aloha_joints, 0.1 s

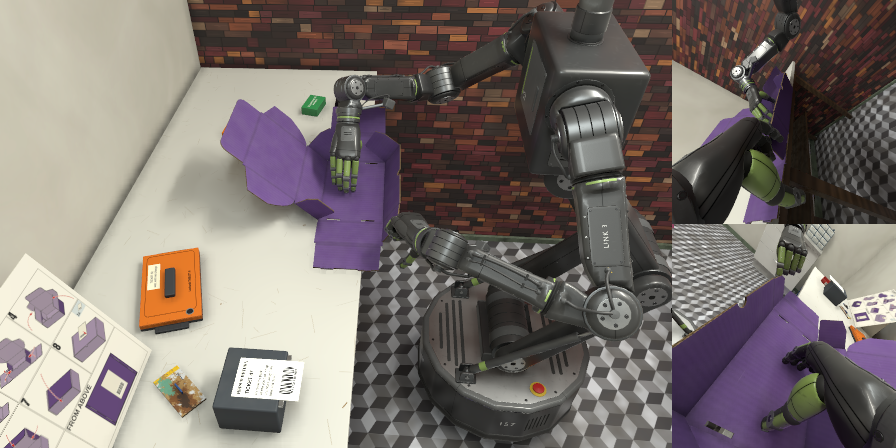R joints 44 20 -41 81 72 -83 -54, 488 -51 816, 1 1 -100, -3 100 1, 88, tips 15 -4 125, 21 95 126, 4 103 125, -12 99 122, -28 99 105. L joints -17 48 1 123 87 -51 -69, 355 205 826, 39 -25 -89, -22 91 -35, 54, tips 15 0 124, 15 -94 125, 6 -44 74, -10 -40 66, -22 -39 60. Torso joints 395. Base. Camera 378 1098 1711, 10 -73 -68, -99 -11 -2
[-0.294, 0.842, 0.023, 2.155, 1.524, -0.885, -1.200, 0.56, 0.015, 0.000, 0.124, 0.015, -0.094, 0.125, 0.006, -0.044, 0.074, -0.010, -0.040, 0.066, -0.022, -0.039, 0.060, 0.774, 0.341, -0.711, 1.416, 1.254, -1.446, -0.948, 0.91, 0.015, -0.004, 0.125, 0.021, 0.095, 0.126, 0.004, 0.103, 0.125, -0.012, 0.099, 0.122, -0.028, 0.099, 0.105, 0.395, 0.000, 0.000, 0.000]

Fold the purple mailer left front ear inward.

[-0.085, 0.855, -0.090, 2.074, 1.546, -0.972, -1.187, 0.56, 0.015, 0.000, 0.125, 0.016, -0.094, 0.126, 0.006, -0.043, 0.075, -0.010, -0.040, 0.066, -0.022, -0.039, 0.060, 0.761, 0.339, -0.720, 1.399, 1.245, -1.437, -0.963, 0.76, 0.016, 0.010, 0.127, 0.021, 0.091, 0.127, 0.004, 0.098, 0.126, -0.012, 0.099, 0.122, -0.027, 0.099, 0.105, 0.394, 0.000, 0.000, 0.000]
